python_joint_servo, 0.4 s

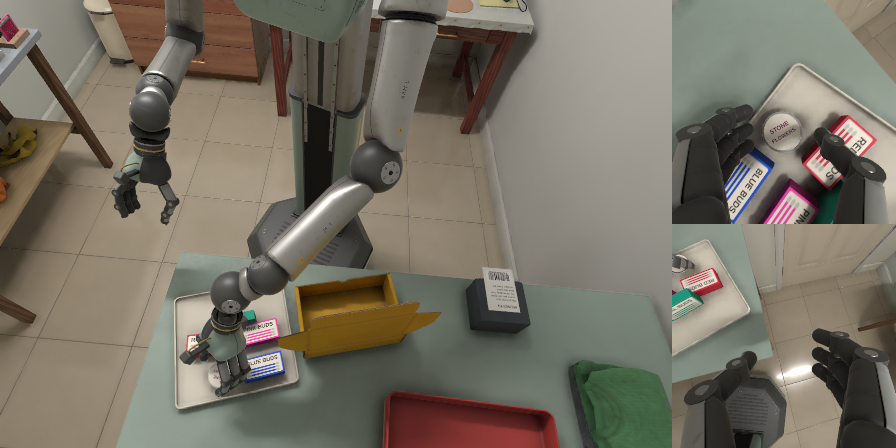R joints -7 19 -21 120 -9 -78 115, 488 -166 187, 51 1 -86, 18 -98 9, 64, tips 0 -41 145, 23 40 147, 0 40 147, -23 41 147. L joints 35 12 -42 54 -23 -47 130, 696 131 59, 46 -4 -89, -31 -94 -11, 70, tips 0 44 145, 23 -43 146, 0 -43 146, -23 -43 146. Torso joints 922. Base. Camera 769 396 942, -50 -18 -84, -43 90 6
right.servo_j([-0.130, 0.331, -0.361, 2.100, -0.158, -1.357, 2.013])
right.gripper.move(0.064)
right.move_thumb(0.000, -0.041, 0.145)
right.move_index(0.023, 0.040, 0.147)
right.move_middle(0.000, 0.040, 0.147)
right.move_ring(-0.023, 0.041, 0.147)
left.servo_j([0.609, 0.213, -0.735, 0.936, -0.404, -0.814, 2.275])
left.gripper.move(0.070)
left.move_thumb(0.000, 0.044, 0.145)
left.move_index(0.023, -0.043, 0.146)
left.move_middle(0.000, -0.043, 0.146)
left.move_ring(-0.023, -0.043, 0.146)
torso.move(0.922)
base.move(0.000, 0.000, 0.000)

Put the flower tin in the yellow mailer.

right.move_thumb(0.000, -0.042, 0.145)
right.move_index(0.023, 0.041, 0.147)
right.move_middle(0.000, 0.041, 0.147)
right.move_ring(-0.023, 0.040, 0.147)
left.servo_j([0.628, 0.181, -0.753, 0.820, -0.357, -0.736, 2.233])
left.gripper.move(0.071)
left.move_thumb(0.000, 0.045, 0.145)
left.move_index(0.023, -0.044, 0.147)
left.move_middle(0.000, -0.044, 0.147)
left.move_ring(-0.023, -0.044, 0.147)
